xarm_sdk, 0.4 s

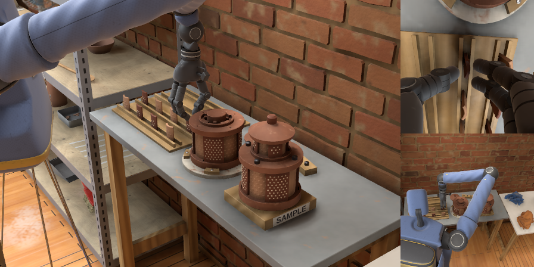R 599 19 90, -6 -2 -100, -92 -39 7, 19, tips 0 -23 176, 15 18 177, -15 18 177. Base. Camera 332 -1576 826, 16 88 -45, 98 -20 -3
arm.set_servo_cartesian([598.7, 18.9, 89.5, 176.1, 0.3, -67.0])
arm.set_gripper_position(103)
arm.move_thumb(0.0, -23.3, 175.6)
arm.move_index(15.2, 17.9, 177.2)
arm.move_middle(-15.2, 17.6, 177.2)
base.move(0.0, 0.0, 0.0)

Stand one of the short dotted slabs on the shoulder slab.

arm.set_servo_cartesian([598.9, 19.3, 62.7, 176.2, 0.3, -67.0])
arm.set_gripper_position(105)
arm.move_thumb(0.0, -21.5, 177.1)
arm.move_index(15.2, 20.2, 178.1)
arm.move_middle(-15.2, 19.9, 178.2)
